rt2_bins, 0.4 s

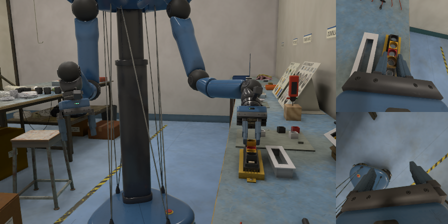R 463 -254 68, 21 9 -97, 42 -91 1, 94. L 696 278 70, 70 -36 -61, -46 -89 0, 27. Base. Camera 1495 -169 330, -96 22 -19, 23 97 -2

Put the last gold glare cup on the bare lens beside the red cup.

0 128 128 128 128 128 128 0 128 128 120 128 128 128 192 128 128 128
